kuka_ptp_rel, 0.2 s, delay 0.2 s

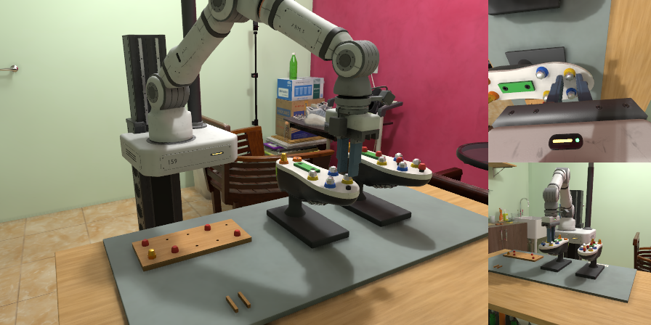R joints -13 48 70 0 63 107, 709 151 194, -1 1 -100, 100 -7 -1, 23. Torso joints 541. Base. Camera 1236 -423 445, -82 49 -30, 52 85 -2

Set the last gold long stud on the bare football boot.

PTP_REL {A1 3.32, A2 -3.20, A3 6.94, A4 -0.19, A5 -3.68, A6 -17.20}
